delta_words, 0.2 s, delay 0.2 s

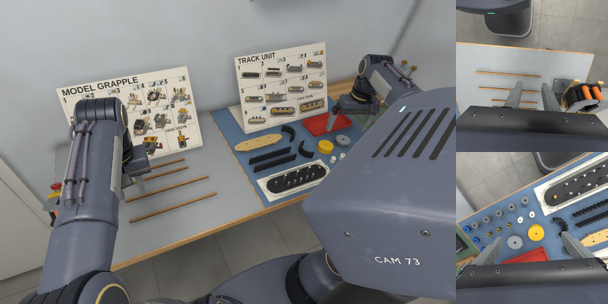R 427 588 675, 0 100 0, -100 0 -6, 110. L -209 527 355, 0 100 0, -92 0 -39, 36. Base. Camera 749, 3 73 68, 100 -4 0

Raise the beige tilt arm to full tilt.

R away 1 L right 2 near 1 tipaway 0 B500500500
